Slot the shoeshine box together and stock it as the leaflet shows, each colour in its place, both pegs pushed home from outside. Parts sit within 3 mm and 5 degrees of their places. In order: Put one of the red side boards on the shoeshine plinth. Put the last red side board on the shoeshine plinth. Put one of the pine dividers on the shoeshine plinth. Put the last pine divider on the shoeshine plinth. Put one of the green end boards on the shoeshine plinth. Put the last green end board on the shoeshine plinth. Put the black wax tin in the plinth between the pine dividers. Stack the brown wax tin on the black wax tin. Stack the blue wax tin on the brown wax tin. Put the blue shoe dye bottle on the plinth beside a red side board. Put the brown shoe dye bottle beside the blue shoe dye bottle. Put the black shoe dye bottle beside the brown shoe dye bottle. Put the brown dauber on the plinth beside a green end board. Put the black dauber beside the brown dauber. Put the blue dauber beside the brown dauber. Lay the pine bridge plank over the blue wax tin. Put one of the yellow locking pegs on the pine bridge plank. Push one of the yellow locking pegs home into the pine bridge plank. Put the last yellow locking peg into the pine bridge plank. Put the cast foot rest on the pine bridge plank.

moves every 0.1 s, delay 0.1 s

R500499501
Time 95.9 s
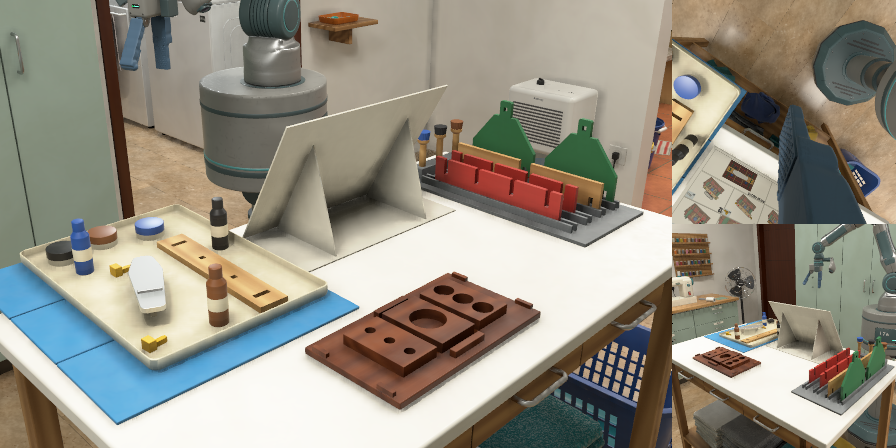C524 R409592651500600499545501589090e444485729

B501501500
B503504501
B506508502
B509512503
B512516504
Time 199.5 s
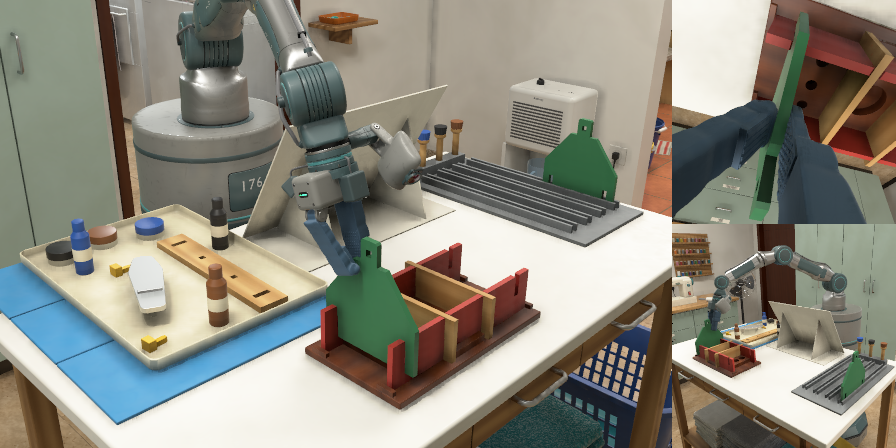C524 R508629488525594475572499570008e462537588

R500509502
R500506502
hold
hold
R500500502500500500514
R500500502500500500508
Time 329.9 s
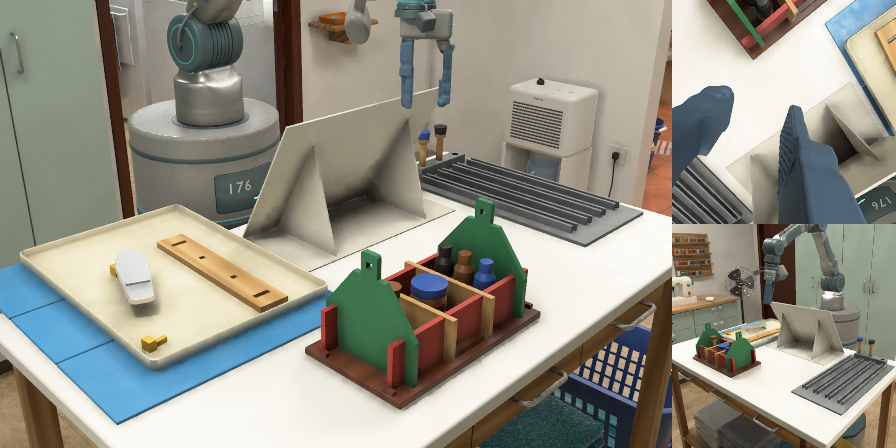C524 R533587570498599486401501516042e466492640

R511481552502499500500
R511483553
R512486553
R512490554
R511498554
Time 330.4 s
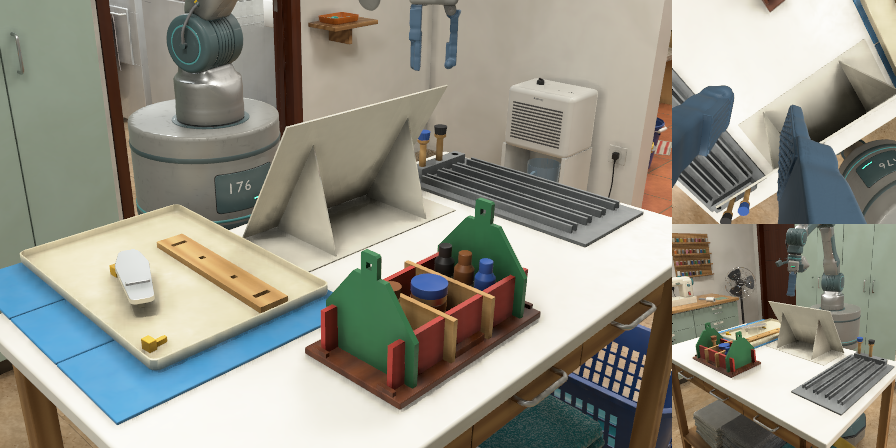C524 R539579598499599488401501515042e461487654

R511505554
R510512553
R510516552
R510520551501499500500
R509522550
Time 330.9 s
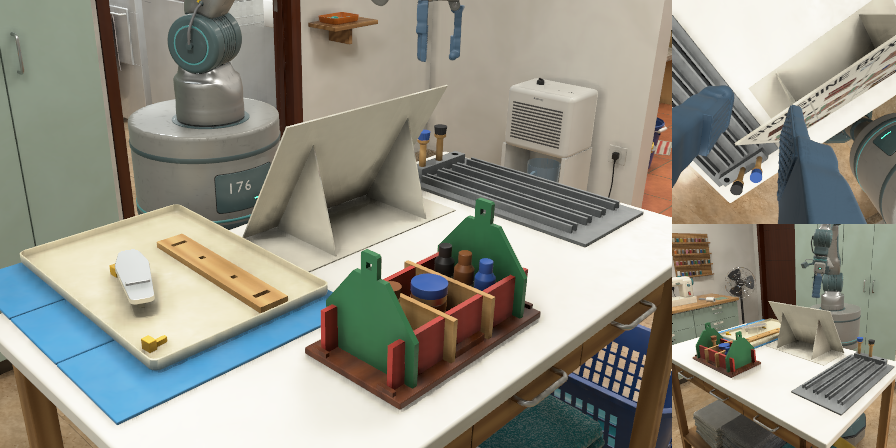C524 R545584626498599488401500515042e462486662

R509524549
R509526548
R509528547502499499500
R508529546
R508530545
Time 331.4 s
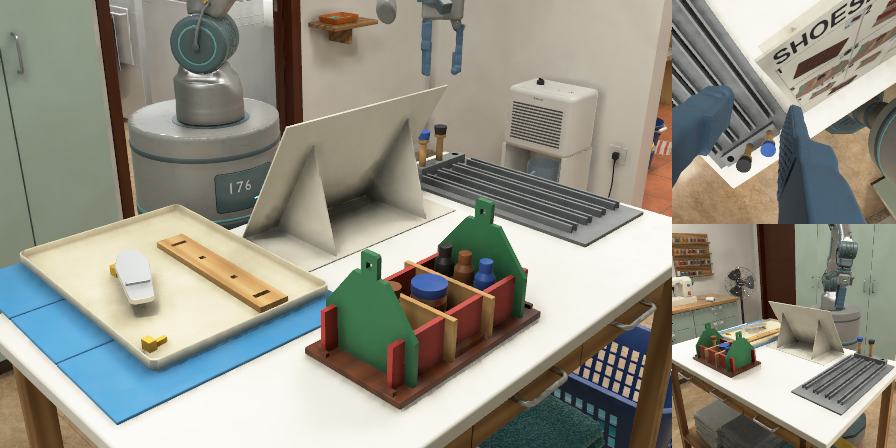C524 R550599652499599489401500514042e469488669

R508531545
R508532545
R508532545502499500500
R508532544
R507531541
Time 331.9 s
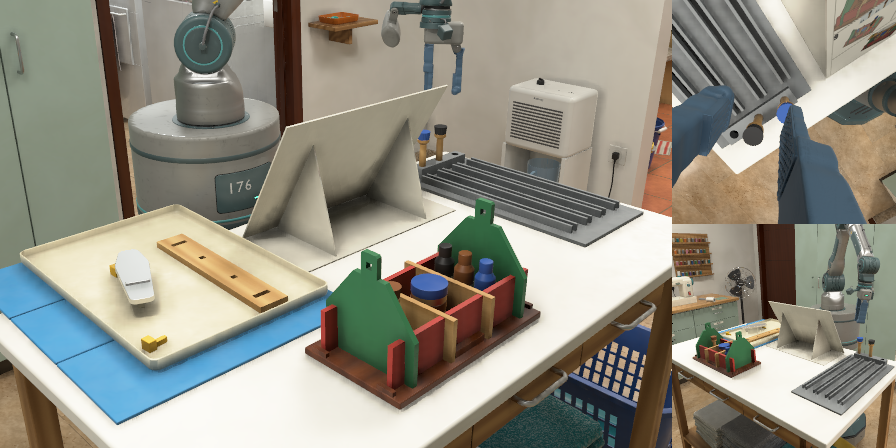C524 R554616676498599490401499513042e481495677

R505526534501499499500
R504519525
R502509513
hold
R499499500
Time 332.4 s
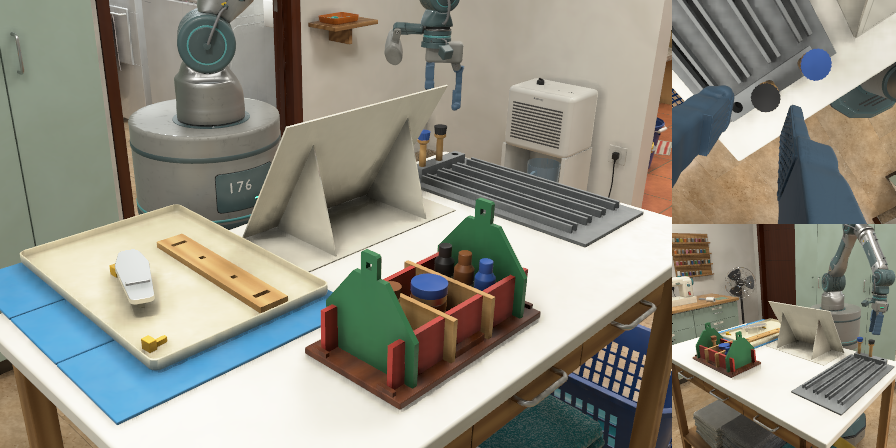C524 R557626690499600491401500512042e487499683

hold
hold
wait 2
R498498499
hold
hold
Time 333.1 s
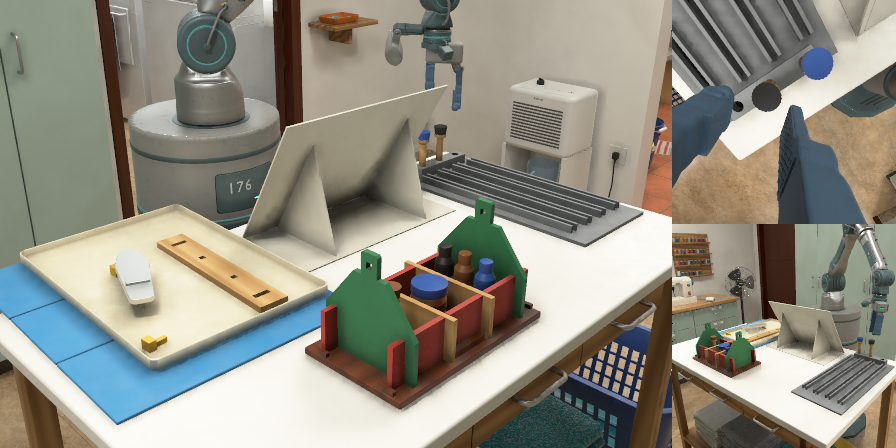C524 R557626689499600491401500512042e487499682

R499499500
hold
R499503500
R499510499501501500500
R499521499
R499531499
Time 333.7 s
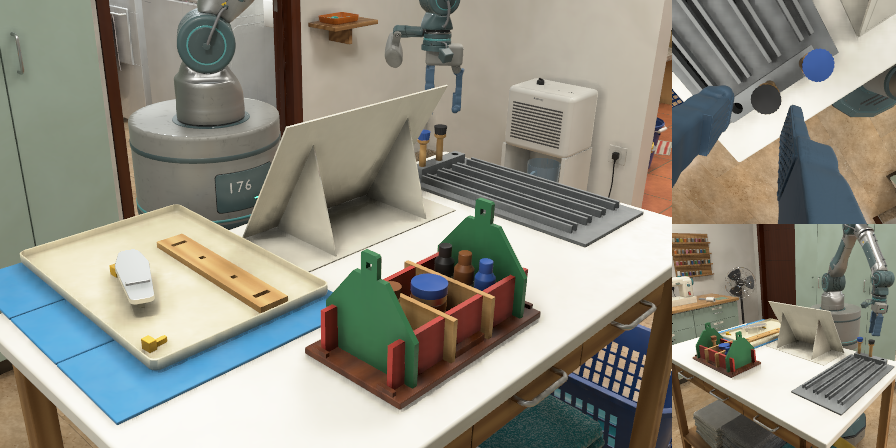C524 R557630689499600492401500513042e490501682

R500529500
R501518500
R500506500
hold
R499499500
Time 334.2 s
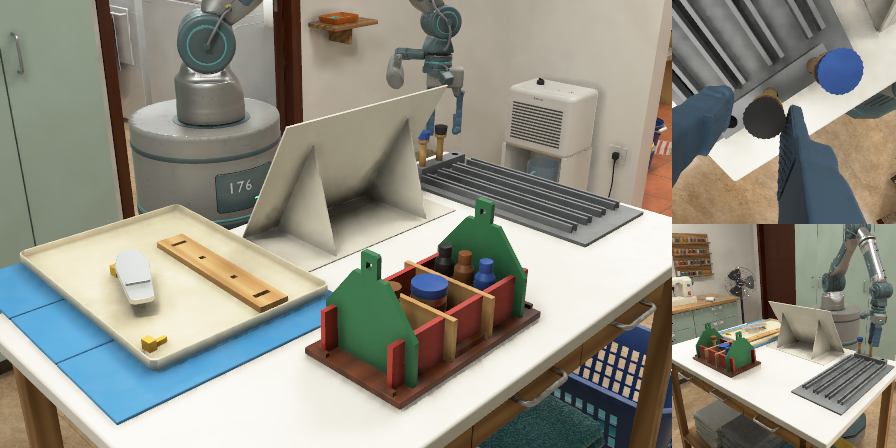C524 R558641689499600492401500513042e496506683

R499499500500500499460
R499499500500500499460
R498498500500500500460
R498498500500500500466
hold
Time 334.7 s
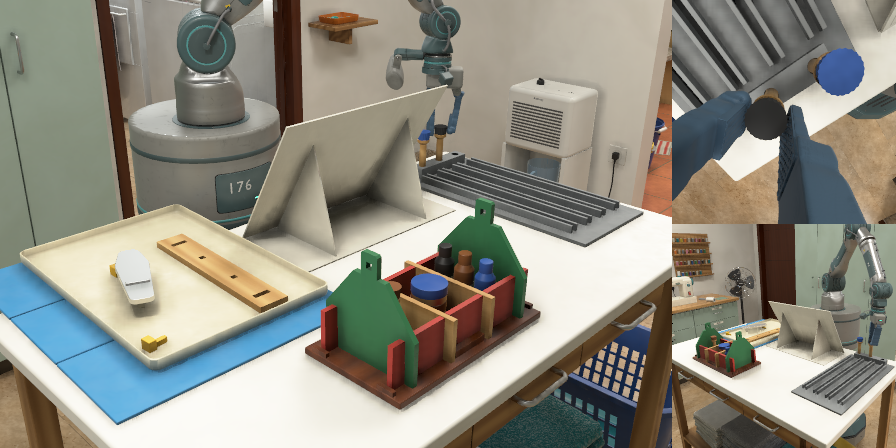C524 R558641689499600492401500513028e495506683

R499499500
R499498500
R499493500
R499487500
R498481500
R498474500
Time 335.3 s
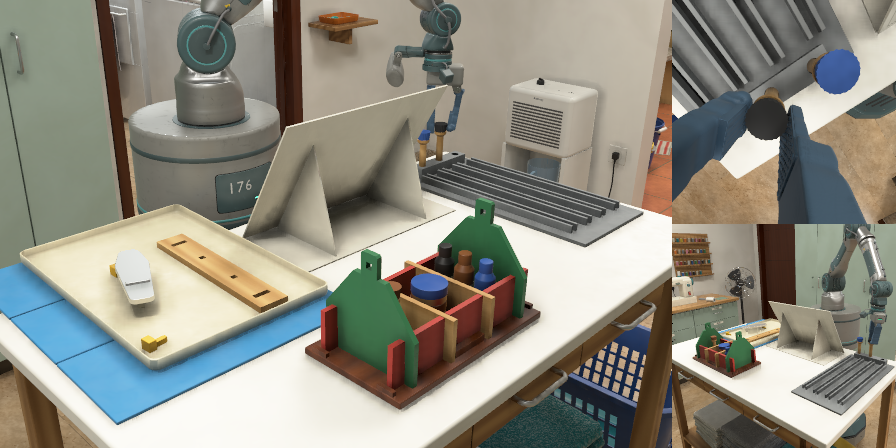C524 R558637689499600492401500513028e493504683

R497461497
R496450493
R492446486
R489449478
R486453471
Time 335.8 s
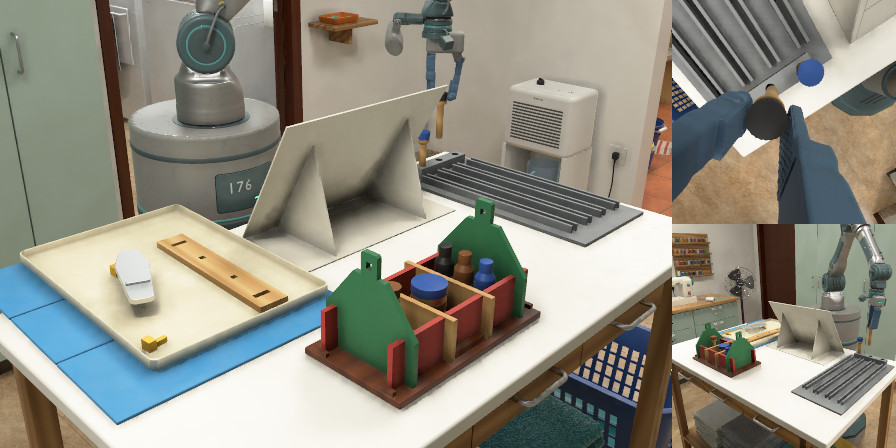C524 R556615684500600492401501513028e478493678

R484457467
R483459464
R482460463
R482461462499499501500
R483462460
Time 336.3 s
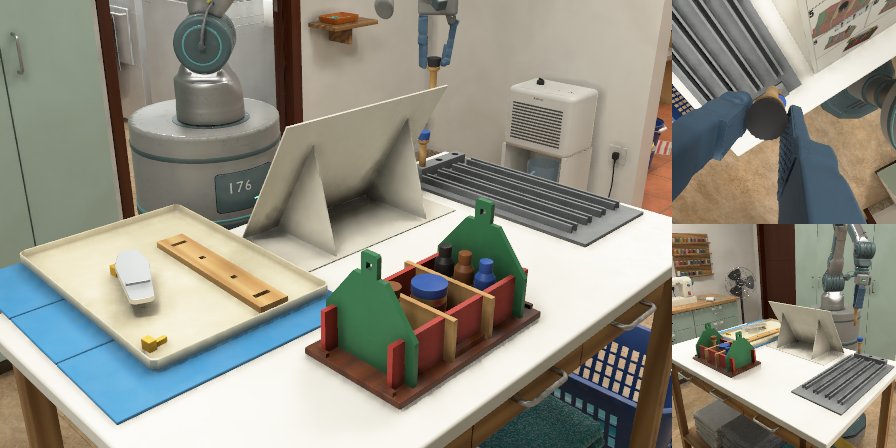C524 R548592666500600493401501513028e461485671

R483464458
R483467457499499500500
R483469455
R483472453499499501500
R484477450499498501500
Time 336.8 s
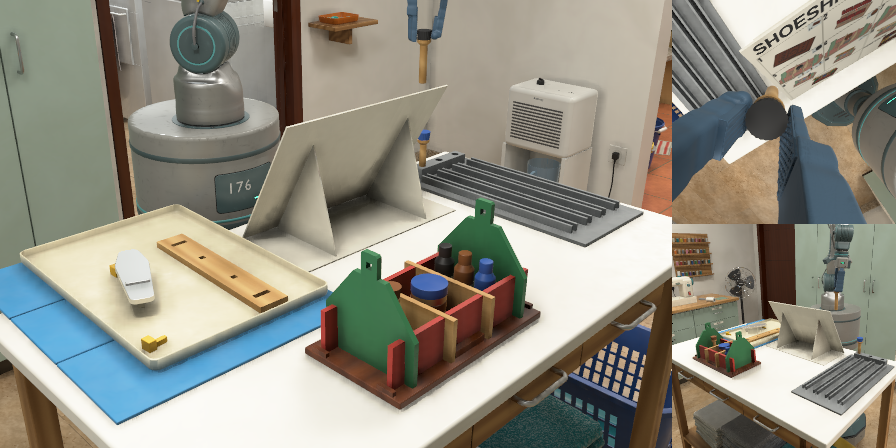C524 R539575643500600492401501511028e451482667

R485482448499498500500
R485488446499497500500
R486494445499497500500
R488502444499497501500
R489509444499497501500
